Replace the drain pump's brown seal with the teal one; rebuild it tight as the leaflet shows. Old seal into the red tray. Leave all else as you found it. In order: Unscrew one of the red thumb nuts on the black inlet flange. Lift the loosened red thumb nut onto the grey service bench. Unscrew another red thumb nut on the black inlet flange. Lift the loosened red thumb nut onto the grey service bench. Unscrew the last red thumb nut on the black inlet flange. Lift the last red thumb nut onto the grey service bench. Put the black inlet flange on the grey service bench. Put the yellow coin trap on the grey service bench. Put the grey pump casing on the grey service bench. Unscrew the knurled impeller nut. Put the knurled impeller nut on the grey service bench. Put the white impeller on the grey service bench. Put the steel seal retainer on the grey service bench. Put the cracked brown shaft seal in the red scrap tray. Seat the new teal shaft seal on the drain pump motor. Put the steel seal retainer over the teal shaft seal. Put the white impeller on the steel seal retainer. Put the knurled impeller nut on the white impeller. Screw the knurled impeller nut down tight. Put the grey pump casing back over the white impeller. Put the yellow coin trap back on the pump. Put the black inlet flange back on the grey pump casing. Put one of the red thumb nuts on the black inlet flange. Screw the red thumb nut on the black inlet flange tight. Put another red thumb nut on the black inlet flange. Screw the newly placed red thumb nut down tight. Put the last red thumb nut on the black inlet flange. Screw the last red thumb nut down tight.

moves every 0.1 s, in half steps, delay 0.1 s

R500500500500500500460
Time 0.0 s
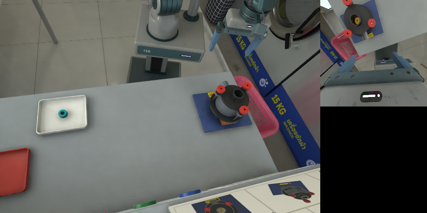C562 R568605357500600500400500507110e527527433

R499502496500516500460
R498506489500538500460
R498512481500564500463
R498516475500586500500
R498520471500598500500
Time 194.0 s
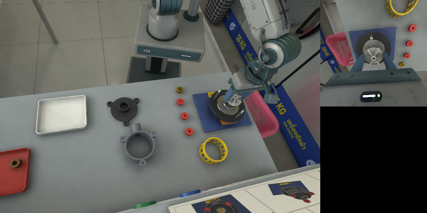C562 R580632329501600501402501480055e537539397

R500510500
R500508500
hold
hold
hold
R500510500
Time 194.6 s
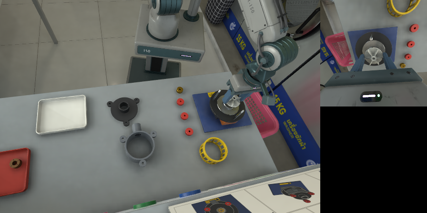C562 R580634329501600501402501480055e537539397

R500522500
R500526500
R500520502
R500510502
hold
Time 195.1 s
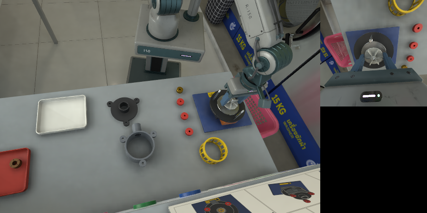C562 R580638329501600501402501480055e538540395

R500504500
hold
R500504500500500500513
hold
hold
hold
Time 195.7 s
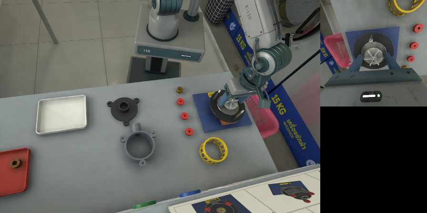C562 R580639329501600501402501480068e538540395

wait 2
R500484500
R500468500
R498454500
R498448500
R500446500
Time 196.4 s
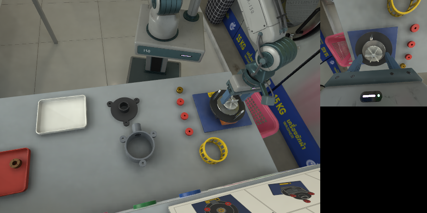C562 R580633329501600501402501480068e537539397

R497446503
R481450510
R459454519
R433472534
R414492544500500500470
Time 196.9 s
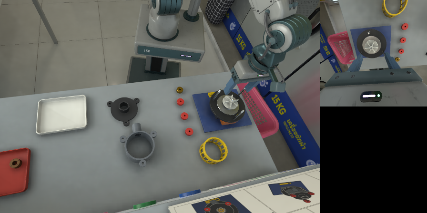C562 R574619332501600501402501480068e532533407

R405510548
R407526548
R414542546
R418556543
R430570537
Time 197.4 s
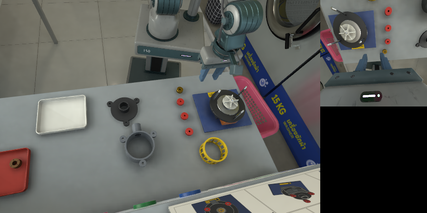C562 R551625344501600500402501480038e526529421

R440582529
R458588521
R472584514
R486566507
R493546503
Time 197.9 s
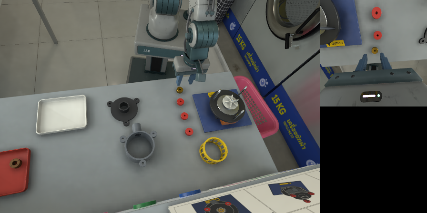C562 R538647350501600501402501480038e524530414

R498524502
hold
hold
hold
hold
R502514498
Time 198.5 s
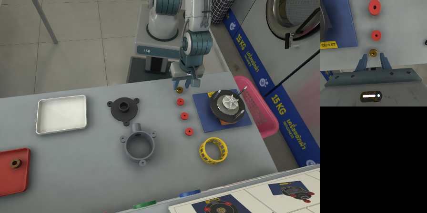C562 R538651350501600500402501480038e524531412

R502530498
R502534500
R500526500
R500514502
R500506500
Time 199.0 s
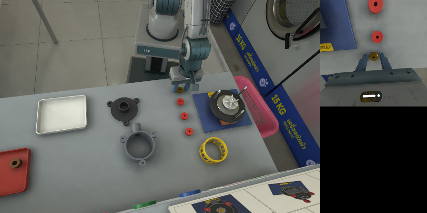C562 R538657350501600500402501480038e525533407

hold
R500500500500500500462
hold
hold
hold
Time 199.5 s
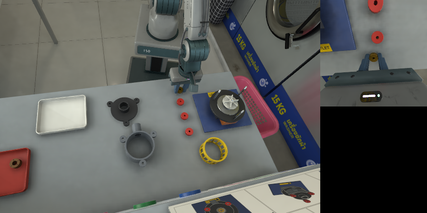C562 R538658350501600500402501480025e525533407

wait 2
R500488500
R500476500500494500500
R502460498500466500500
R505448497500434500500
R510436494500412500500
R514430491500400500500
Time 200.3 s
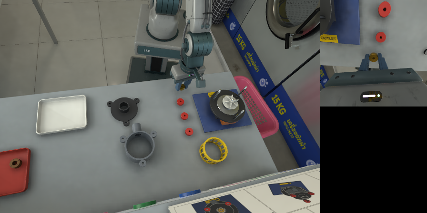C562 R539650350501600501410501457025e524531412

R524430487500396500500
R528434484500396498500
R535438481500396498500
R540442478500396500500
R546446478498396500500
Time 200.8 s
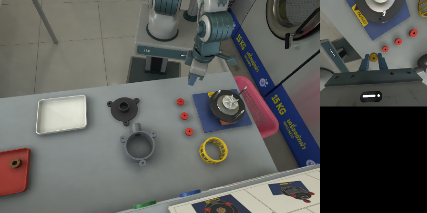C562 R546631346501600501491501400025e523529419

R551450475498396500500
R554456471500396500500
R558462470500396498500
R561470469500396498500
R563474467498396498500e495520450
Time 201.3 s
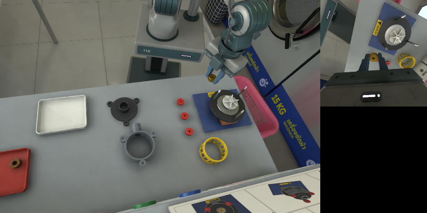C562 R559619339501600501569500428025e524530414

R565484466498396498500
R561494467498398498500
R556508472498406500500
R549520476498418500500
R533532483500428500500
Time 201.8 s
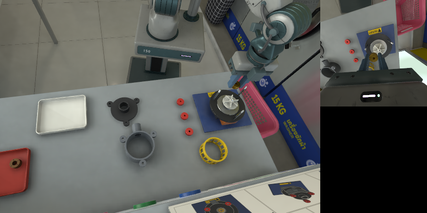C562 R576617330500600501598499520025e524538397

R519538490500440498500
R507536495498462498500
R502532500
R500530502500498500500
R500528500
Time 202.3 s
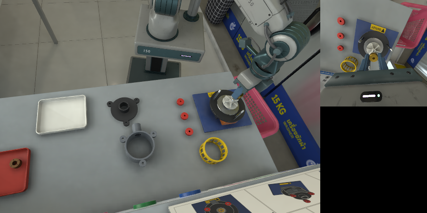C562 R580625329501600501584499554025e523541391

R498518500500500500500
hold
hold
hold
hold
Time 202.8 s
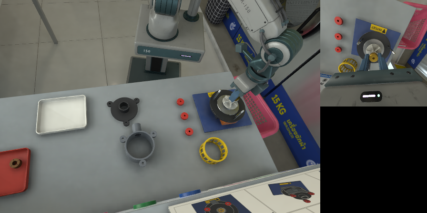C562 R580629329501600501584499554025e523542390

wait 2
R502506502
R502512502
R500514502
R500514500
R500514500
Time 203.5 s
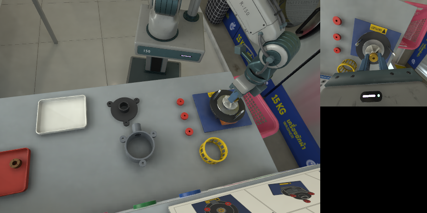C562 R580632329501600501584499554025e523543389

R500514500
hold
R500502500
hold
hold
R500502500500546500500
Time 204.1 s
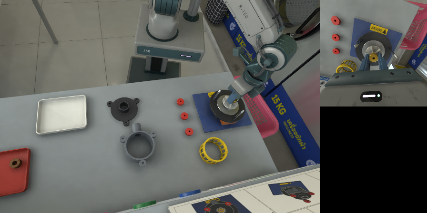C562 R580634329501600501584499554025e523543389

R500502500500592500500
R500502500500614500500
R500502500500614500500
R500502500500614500500
R500502500502614500500
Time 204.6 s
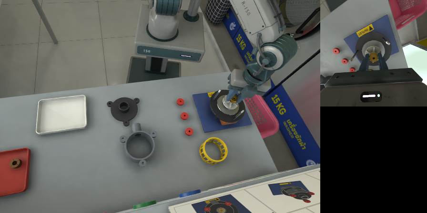C562 R580634329501600500593499463025e529541393

R498502500502614500500
R498502500502614500500
R498502500502616500500
R498502502502616500500
R498502502502614500500
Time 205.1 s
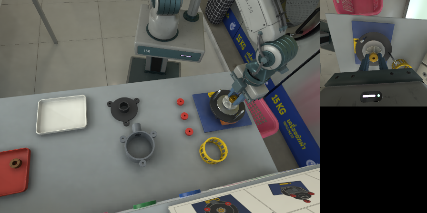C562 R580634329501600500524500403025e534540396

R498502502502614500500
R498502502502614500500
R498502502504614501500
R498502502504614501500
R497502503502614500500
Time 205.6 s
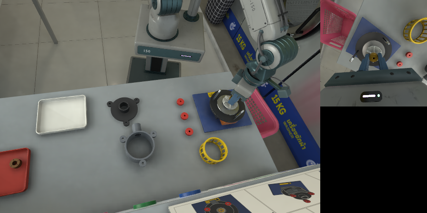C562 R580634329501600500421500438025e540539399

R499502504502614498500
R499502504502614498500
R499502504502614498500
R499502504502614498500
R499502504504614499500
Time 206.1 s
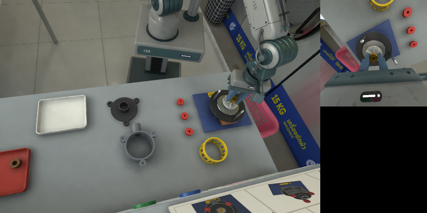C562 R580634329501600499404501527025e544539401

R499502504504614499500
R500502502502614500500
R500502502502614500500
R500502502502614500500
R500502502502614500500
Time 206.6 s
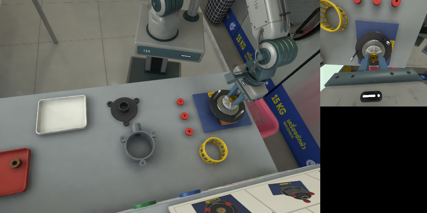C562 R580634329501600500485500599025e550539404

R500502502502614500500e528504511
R500502502504614501500
R500502502504614501500
R500502502502612500500
R500502502502596500500
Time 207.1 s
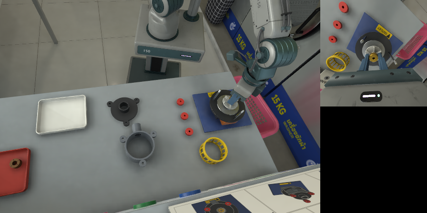C562 R580634329501600500571499570025e555540406

R500502502502576500500e531510509
R500502502502550500500e539514511
R500502502502526500500e537514510
R500502502502510500500
hold
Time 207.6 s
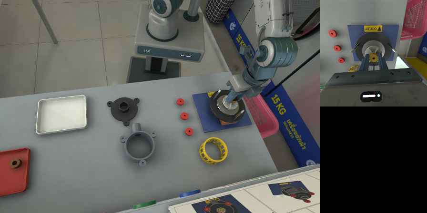C562 R580634329501600500596499526025e563542409

hold
R498502500502500500510
R498502500502500500508
hold
hold
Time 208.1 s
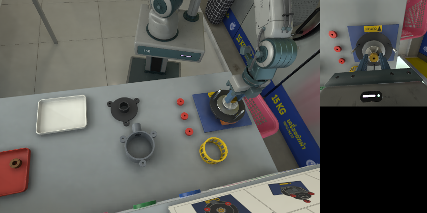C562 R580634329501600500597499526033e564543409

R502500502500492500500
R500500500500452500500
R500498500500410498500
R498498500498390498500
R500498500498386498500
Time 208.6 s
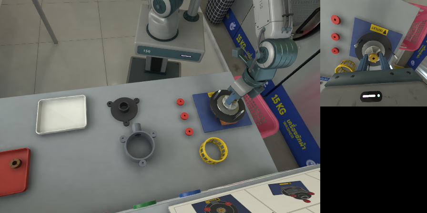C562 R580634329501600501577499564033e562542408

R500500500498386500500
R500500500498386500500
R500500500500386500500
R500498500500386500500
R500500500500386498500
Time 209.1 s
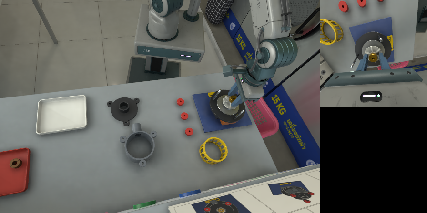C562 R580634329501600501483500599033e555540406

R500500500498386498500
R500500500498386500500
R500500500500386500500
R500498500500388500500
R498498500500388500500e487498495
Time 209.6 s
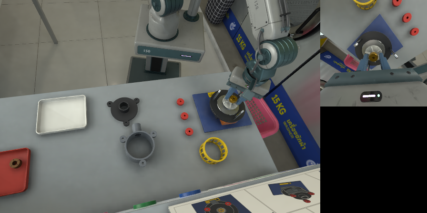C562 R580634329501600501406500535033e549539403

R500500500498386500500
R500502500500386498500
R500500500500386498500
R500500500498386500500
R500500500498386500500
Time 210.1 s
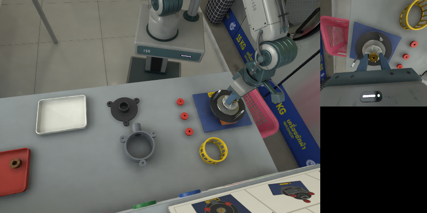C562 R580634329501600501423502437033e544539401

R500500500500386500500
R498500500500386500500
R500498500498386500500
R500498500498386500500
R500500500498386500500
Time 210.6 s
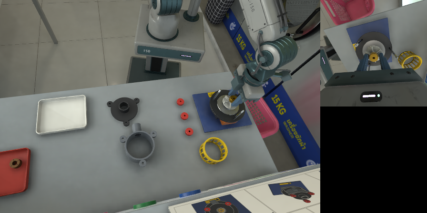C562 R580634329501600500516500401033e539539398

R500500500500386500500
R500500500500386500500
R500500500498386500500
R498500500498386500500
R500500500500386500500e484504490
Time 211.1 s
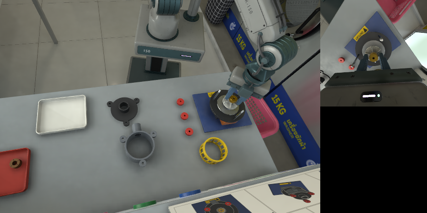C562 R580634329501600500594499465033e533540395

R500500500500390500500
R500500500500404500500
R498500500500422500500
R500500500500450498500
R500500500500474498500
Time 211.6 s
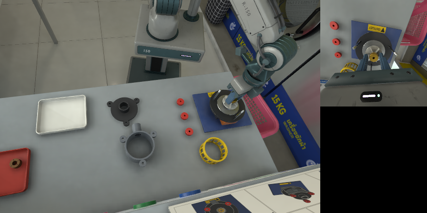C562 R580634329501600501586499550033e528541392

hold
R500500500500498500500
hold
R500500502500500500467
R500500500
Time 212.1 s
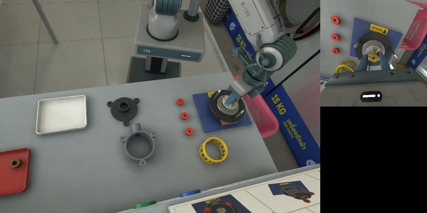C562 R580634329501600501584499554025e528541391

hold
hold
R500500500500526500500
R500500500500570500500
R500500500500602500500
R500500500502612500500
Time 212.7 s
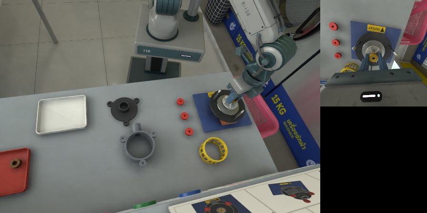C562 R580634329501600500597499524024e530540393

R500500500502614500500
R500500500502614500500
R500500500502614500500
R498500500502614500500
R498500500502614500500
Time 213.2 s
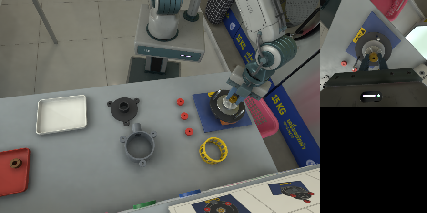C562 R580634329501600500570499428024e536539396

R498500502502614500500
R498500502502614500500
R498500502504614501500
R498500502504614501500
R498500502504614501500
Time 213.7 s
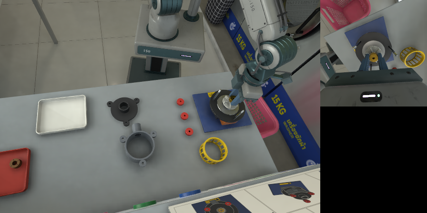C562 R580634329501600500473500404024e541539399

R498500502502614500500
R498500502502614500500
R500500502504614501500
R500500502504614499500
R499500504502614498500
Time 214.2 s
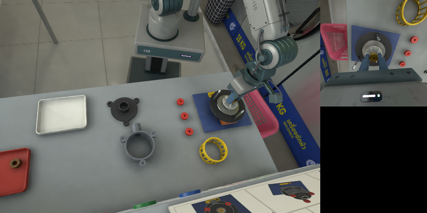C562 R580634329501600500406500465024e545539401

R500500502502614500500
R500500502502614500500
R500500502502614500500
R500500502502614500500
R500500502502614500500
